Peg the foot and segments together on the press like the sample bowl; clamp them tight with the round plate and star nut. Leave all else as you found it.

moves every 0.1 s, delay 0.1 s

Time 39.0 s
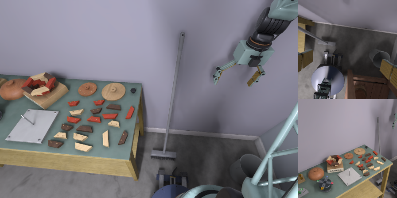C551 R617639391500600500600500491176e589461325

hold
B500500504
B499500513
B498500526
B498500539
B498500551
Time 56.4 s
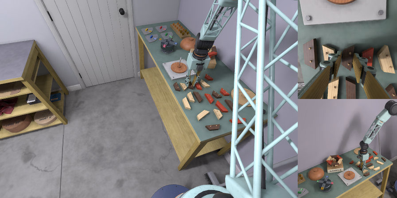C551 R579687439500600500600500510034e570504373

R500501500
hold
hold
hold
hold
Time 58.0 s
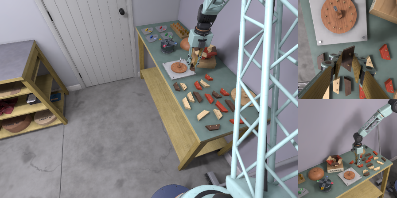C551 R578657460500600498600500507029e568497369

R498514558503503500500
R499526553503502500500
R499534539
R499535525504501500500
R500526512
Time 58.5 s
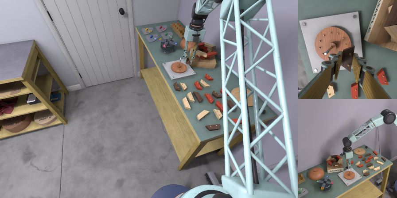C551 R577669487500600497600500503029e568527387

R500514504
R500506500
hold
hold
hold
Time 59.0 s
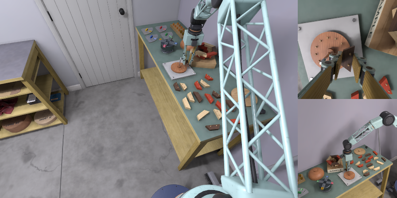C551 R577673488500600500600500503029e568528387

R499503500
R498507500500499500500
R497510500
R498511500
R499510500501500500500
R499508500
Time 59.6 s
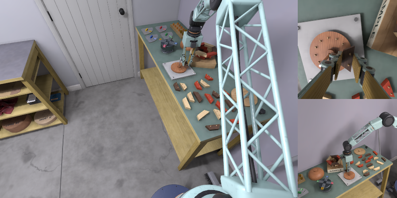C551 R576677488500600500600500503029e567530388

R499506500
R500506501
R500508500
R500510500
hold
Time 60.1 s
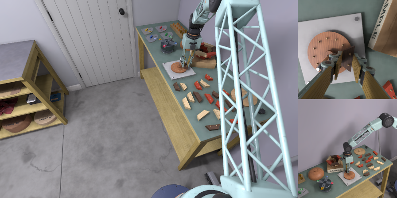C551 R576680489500600501600500504029e567532389

hold
R500504500
R500501500500500500510
R500500500500500500505
hold
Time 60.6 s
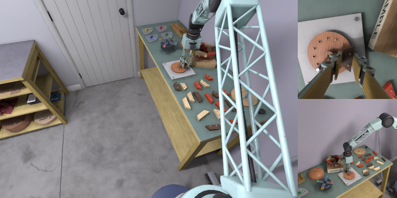C551 R576680488500600501600500503029e567531389

hold
R500499500
R500497500
R500493500
R500486500
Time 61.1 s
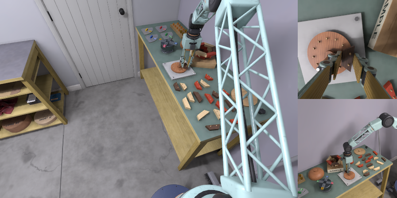C551 R576680488500600501600500503034e567531389

R501480499
R504478495500499500500
R509480490500498500506
R519485480499496500500
R529492469499494500500
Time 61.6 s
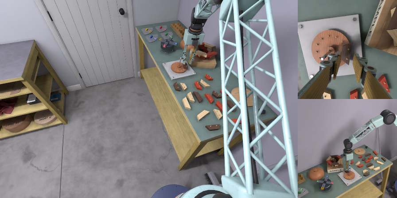C551 R578670486501600502600499505034e568523385

R537497461499492501500
R540498456499491501500
R541500455499491500500
R541500455498491499500
R541499456498491499500
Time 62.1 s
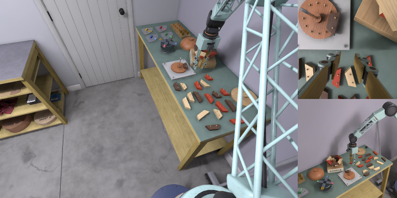C551 R598668465500600502598500520040e581507374

R541500456498491500500
R541500455498491500500
R541503455498491499500
R541510455498491499500
R540517457498491499500
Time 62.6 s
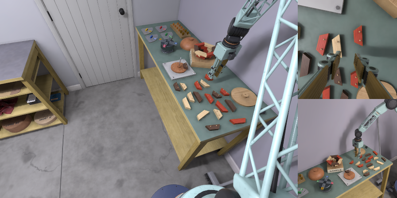C551 R620668440499600502593500537040e595497363

R535521464498492499500
R528520470498494499500
R517515482498497499500
R508509491498499499500
R502504497
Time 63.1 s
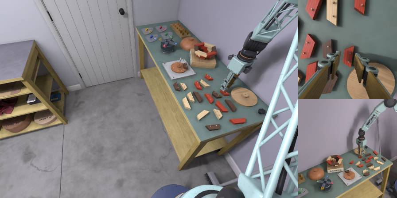C551 R637678422499600501587500549040e609498358

hold
hold
hold
R500501501
R500504501
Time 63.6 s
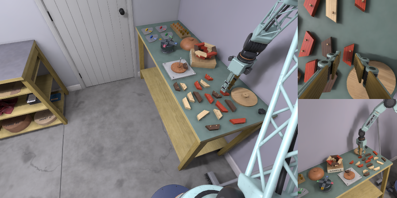C551 R638679421500600500587500549040e609498359

R500509501
R500513501
R500515500
R500515500
R501511500
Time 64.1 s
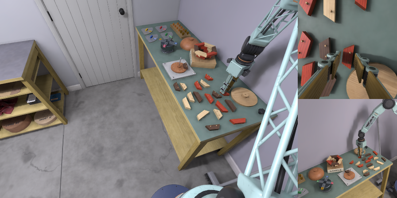C551 R638684421500600499587500549040e610502361

R500506500500499500480
hold
R500500500
hold
R500499500
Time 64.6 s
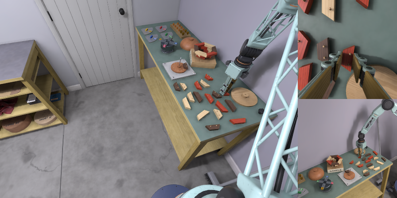C551 R638687421500600499587500550029e611504362

R500494500
R500485500
R499470501500501500500
R496460503500503500500
R488460510500508500500
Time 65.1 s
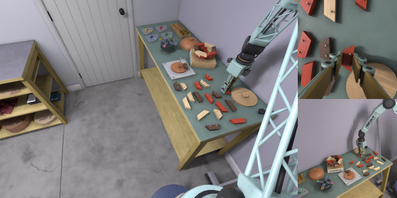C551 R638680421500600500587500549029e609499359

R478469518499514500500
R466484527499521500500
R457496535499527500500
R453501540500530500500
R452501540501531501500
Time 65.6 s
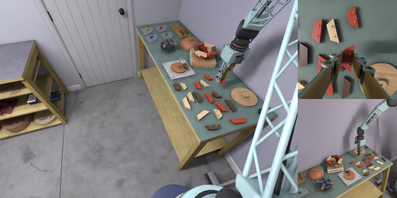C551 R624666433501600499598499518029e596494360

R451501539502532501500
R451501540502531501500
R451501540502531501500
R451501540502532501500
R451502540502531501500
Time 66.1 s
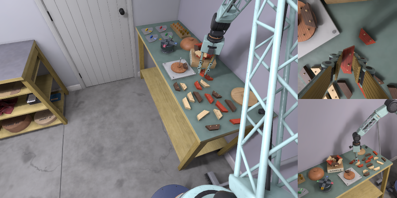C551 R597667455501600498591498459029e579502371

R453506539502530500500
R459511533502526500500
R467515527502521501500
R480514516502513502500
R491509508502506501500
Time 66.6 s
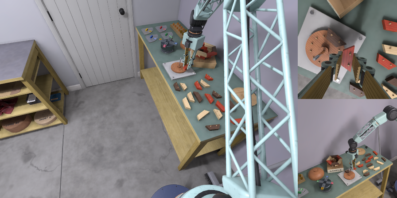C551 R572671475501600498556497417029e564517382

R498504503502503501500
hold
hold
hold
R500503501
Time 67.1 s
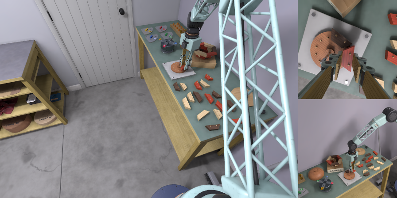C551 R570673476500600500552500415029e564517383

R500506501
R500509502501499500500
R499511502
R499510501
R500508500
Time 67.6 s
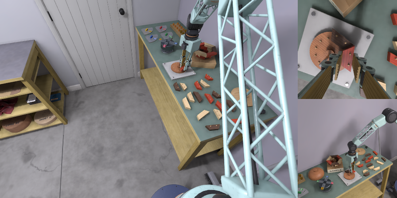C551 R570677477500600500553500415029e564520384

R500506500
R500507500
R500509500
R500510500
hold
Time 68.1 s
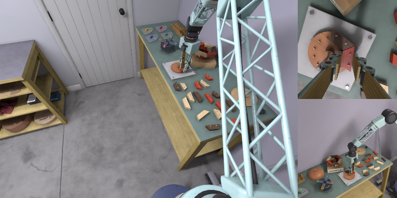C551 R570680477500600500553500415029e564522385

R500508500
hold
hold
R500504500
R500501500500501499510
R500500500500501499505
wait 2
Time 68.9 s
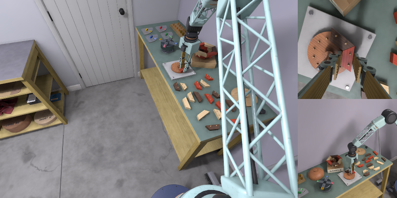C551 R570680477501600500553500415034e564522385

R500499500
R500497500
R500493500
R500486500
R501480499
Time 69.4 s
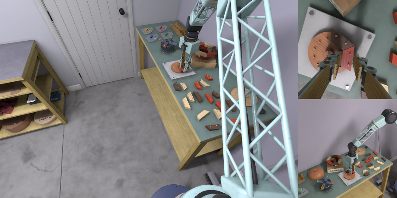C551 R570678477501600500553500415034e563521384

R504478495500503500500
R509480489499507500506
R519486477499515501500
R528493467500523501500
R536497458500529500500
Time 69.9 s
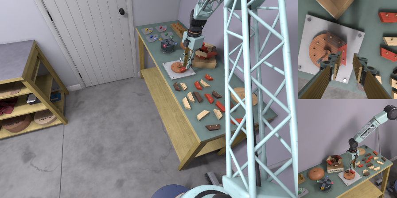C551 R577668469501600501537500407040e568508376

R538499454499532500500
R540500452498533501500
R541499451498533500500
R541501452498533500500
R540504452498533500500
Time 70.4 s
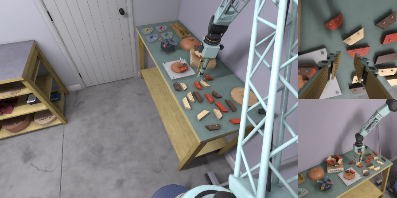C551 R598668444500600502476502403040e583494364

R541510452498533500500
R539516453498531500500
R534521460498527500500
R527522468498522499500
R516516480498514499500
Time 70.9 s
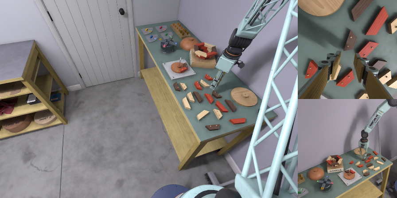C551 R617674421499600502430500429040e596491358

R508508490498507499500
R503503497
hold
hold
hold
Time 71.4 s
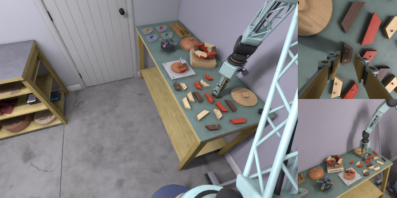C551 R622679415500600500420500440040e600493358

R499502500
R499504500
R500509500
R500514500
R500516500
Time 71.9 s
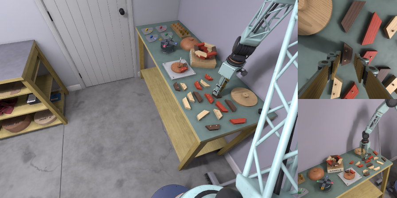C551 R622681415500600500421500439040e600495359

R500515500
R500510499
R500506500501500499480
hold
R500500500500500500500
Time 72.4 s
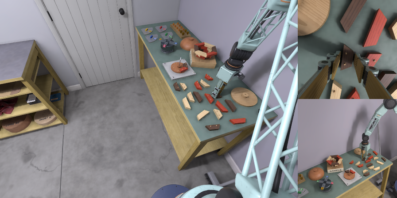C551 R622687415500600500420500439040e601499363

hold
hold
hold
R500499500
R500496500
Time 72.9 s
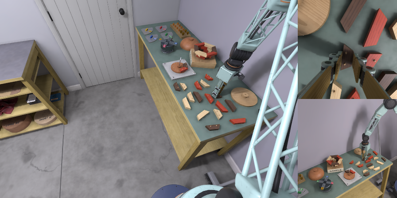C551 R622687415500600500420500439029e601499362

R500492500
R500483500
R499476500500499500500
R496472503500496500500
R492472509499492500500
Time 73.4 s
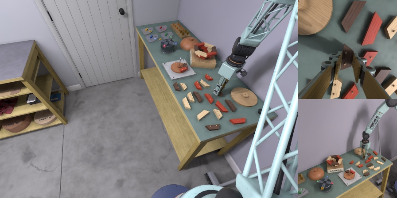C551 R621677416501600501422501437029e599492358

R483472518499483500500
R474471526499474500500
R467472532500468500500
R464472536500465501500
R463472537500463501500
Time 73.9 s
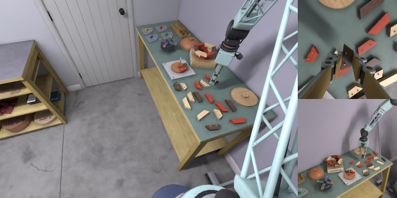C551 R609663428501600500456500410029e589487356

R462474538500463501500
R462481537501463501500
R463489537501463501500
R463496538501463501500
R462499538501463501500
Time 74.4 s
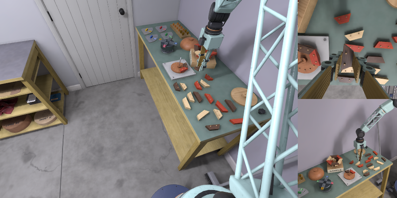C551 R588652449501600499526499404029e574488361

R462501538501463501500
R463501538501463501500
R463502537501464501500
R463501537502464502500
R463501538502463502500
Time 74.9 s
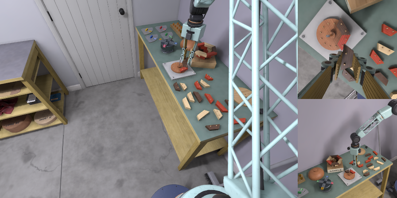C551 R567652469501600498583498445029e562500372

R464502536502464501500
R468506532502469501500
R476510525502476501500
R485518516502485501500
R493525508502492501500
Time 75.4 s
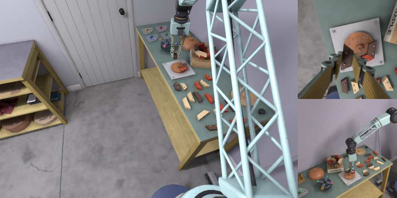C551 R550654486501600499600499499029e552515381

R499529502
R501529500
R501528500
R501524500
R501516500
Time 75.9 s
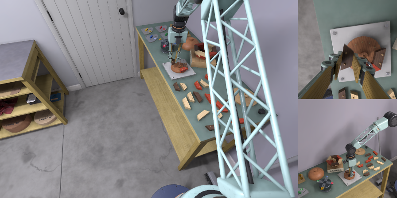C551 R549671487500600500600500504029e551525387

R500509499
R500503499
R500501500
hold
hold
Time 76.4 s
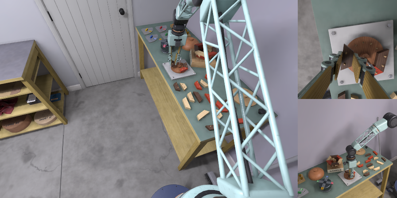C551 R549673487500600500600500503029e551526387

R501503500
R502506499
R503510500
R503510500501500500500
R502509500
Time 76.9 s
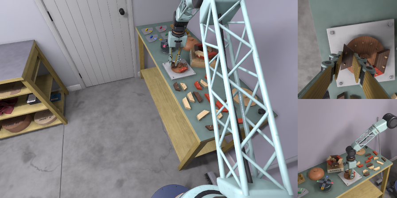C551 R550676487500600500600500503029e551527388

R501507499
R500507500
R500508500
R500508500
R500511500
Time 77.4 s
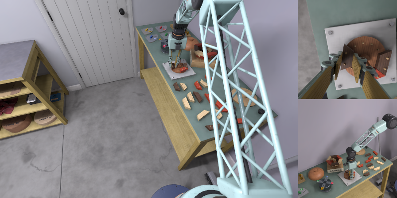C551 R550679487500600501600500503029e552529389

hold
hold
R500504500
R500501500500500500510
R500500500500500500505
hold
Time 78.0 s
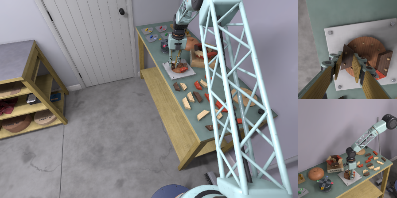C551 R550680487500600501600500503031e552529389

hold
hold
hold
R499499500
R499494500
R500486499
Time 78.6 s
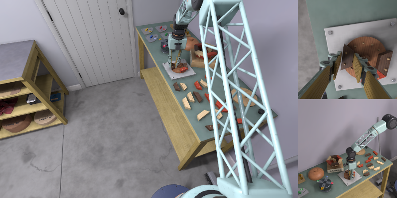C551 R550680487500600501600500503034e552529389

R501471498
R502458496500499500500
R504455488499498500500
R508464476499496500500
R512480463499494500500
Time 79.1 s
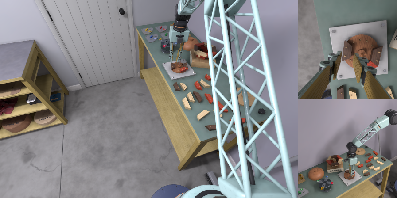C551 R551663485500600501600500505034e552517383

R515491452499493500506
R516500448498492500500
R517505446498491500500
R518517446497491500500
R517531447497492500500
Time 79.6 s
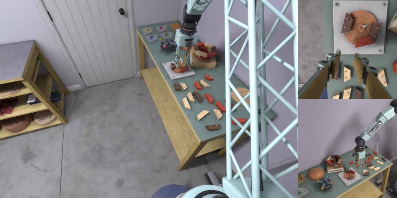C551 R559659459500600503598500519041e557496369

R515541455497493499500
R512541464498494499500
R507530477
R503517489498499500500
R501505496
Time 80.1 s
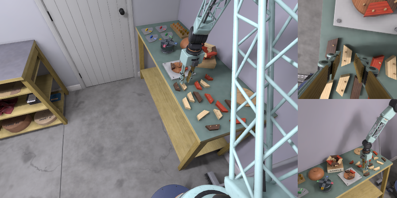C551 R566677437500600502595500531040e562496368

hold
R500500500
hold
hold
hold
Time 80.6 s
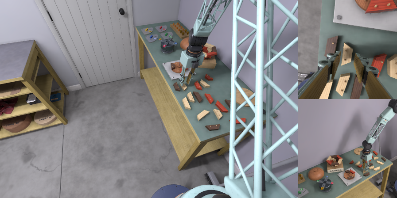C551 R567679436500600500595500531040e562497369

R500502500
R500504500
R500509500
R500513500
R500516500
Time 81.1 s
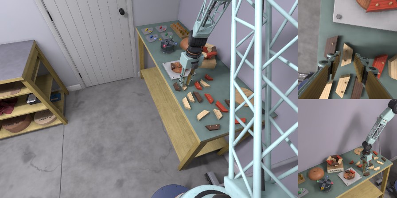C551 R567682436500600500595500531041e562498371

R500515500
R500510500
R500505500500500500480
hold
R500501500
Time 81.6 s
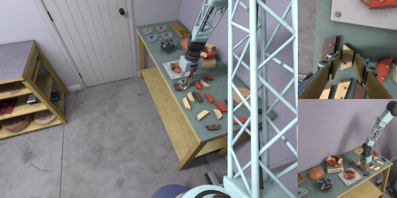C551 R567687436500600500595500531037e563503374

hold
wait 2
R500500500
R500497500
R500493500
R500485500
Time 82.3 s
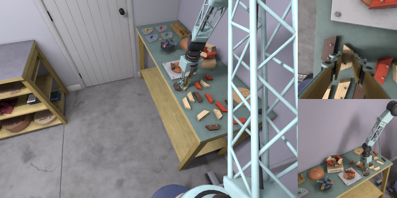C551 R567687436500600500595500531029e563502373

R499479501500499500500
R498475507500496500500
R496475515500492500500
R492478530499484500500
R489481545499475500500
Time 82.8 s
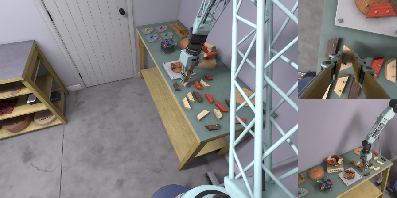C551 R566676439500600501593500537029e562496369

R486489556500469500500
R485497560501467500500
R486503556502470500500
R488507545503476500500
R493509528504485501500
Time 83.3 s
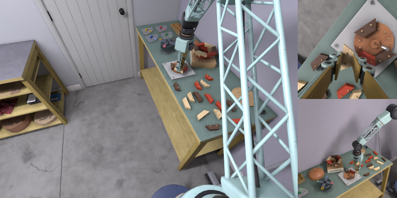C551 R559670467500600497560502580029e557511379

R497508514504492501500
R500505505
hold
hold
hold
